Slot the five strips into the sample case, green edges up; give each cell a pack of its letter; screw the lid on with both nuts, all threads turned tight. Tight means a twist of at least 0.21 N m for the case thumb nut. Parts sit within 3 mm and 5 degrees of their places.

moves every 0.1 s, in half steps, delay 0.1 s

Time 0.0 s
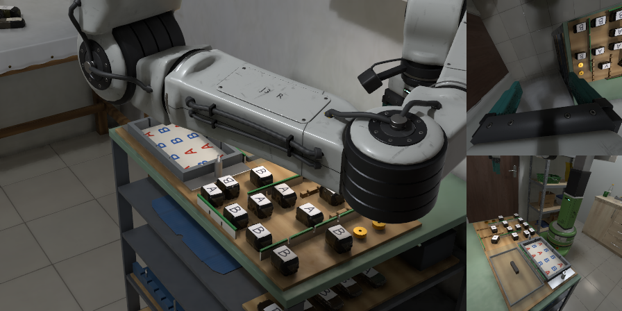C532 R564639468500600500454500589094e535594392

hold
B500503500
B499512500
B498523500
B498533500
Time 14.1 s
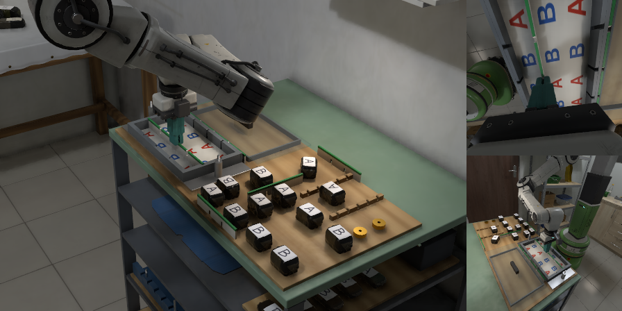C532 R465712607500600499584500554003e502643534

R500502500
hold
hold
R500500500
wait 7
R500500500500500500510
hold
hold
hold
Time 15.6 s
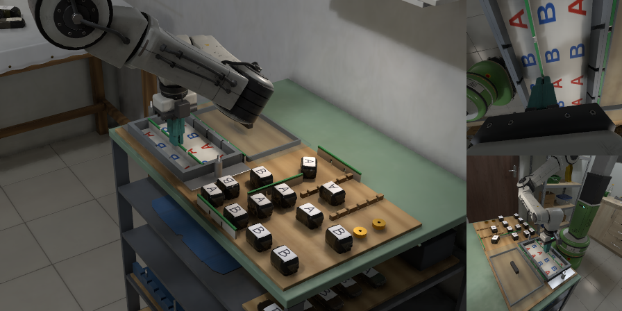C532 R465712607500600500584500554008e502643533

hold
hold
R506478499
R517460498500500500503
R551460499
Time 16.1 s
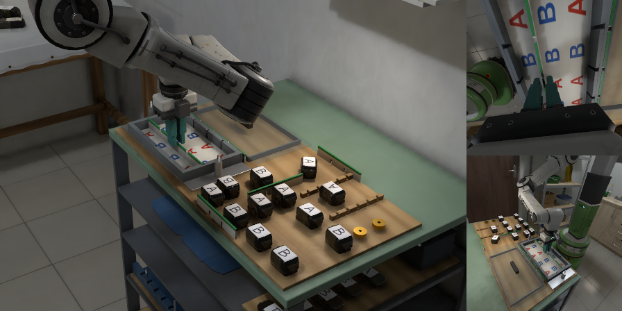C532 R466711607500600500584500554013e503642533

R583476496
R606488493
R608496493500500500500
R607500495e520486470
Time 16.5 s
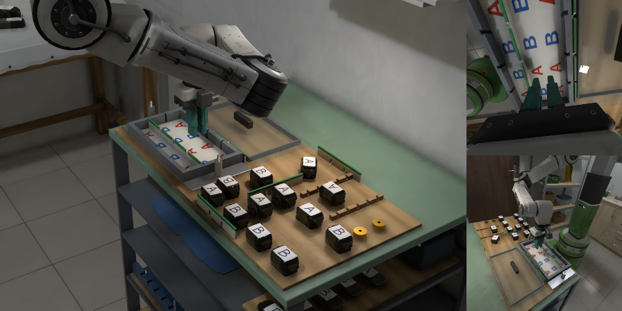C532 R481705606500600500584500554016e509637529

R601502496e515490477
R577510497
R548518498
R521516498
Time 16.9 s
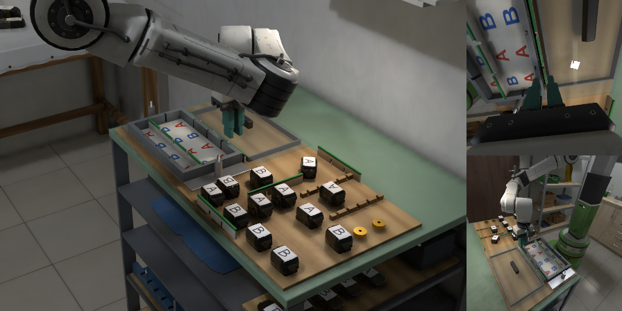C532 R501706605500600500584500554016e512634524

R506506499
hold
hold
hold
R500510500
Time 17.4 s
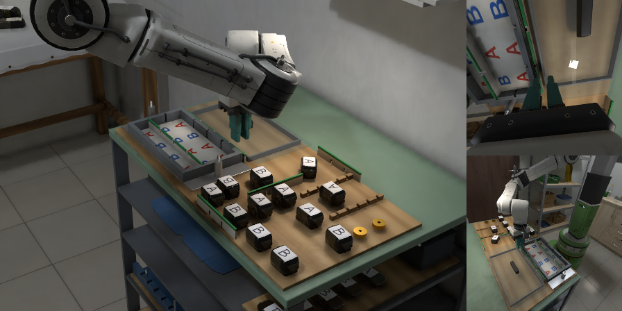C532 R504708605500600500584500554016e512635524

R500520500
R499524498
R500518500
R500514500
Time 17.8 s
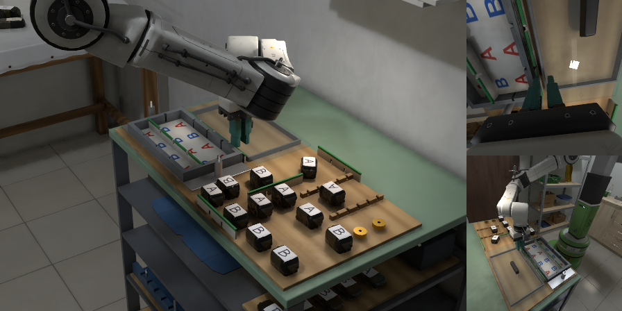C532 R504712605500600500584500554016e511636524

R500510500
hold
hold
R504502491
R511502481
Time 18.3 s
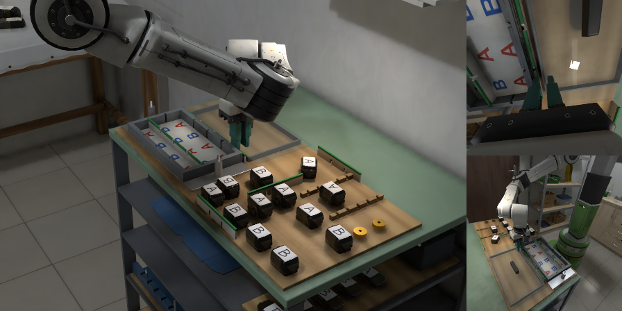C532 R504713605500600500584500554016e510637524

R516502474
R516502474
R516502474
R516502474
